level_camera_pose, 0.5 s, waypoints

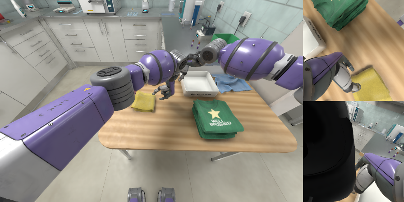R 155 369 478, -24 97 -4, -17 0 98, 28, tips 15 17 124, 15 76 126, 6 44 74, -10 40 66. L 38 439 384, -72 70 3, -69 -72 2, 27, tips 15 -17 125, 15 -76 126, 6 -43 74, -10 -40 66. Base. Head 0 52. Camera 1310, 0 78 62, 100 0 0
R539592369476597496483500598028t500500500i500500500m500500500r500500500 L509610346428570503431428502027t500500500i500500500m500500500r500500500 B500500500 E500500

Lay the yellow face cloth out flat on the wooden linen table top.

L492599348447585499415447497027
